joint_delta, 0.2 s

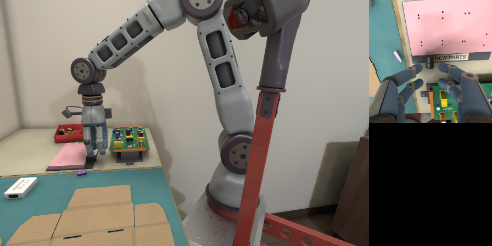R joints -22 16 112 -1 55 71, 748 169 850, -5 -3 -100, 66 -75 -1, 31, tips 18 -23 146, 18 23 147, -18 24 146, -18 -24 146. Torso joints 226. Base. Camera 224 591 1129, 43 -87 -26, -88 -46 8

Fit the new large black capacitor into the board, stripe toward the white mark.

R498518511499471500501t500500500i500500500m500500500r500500500 B500500500
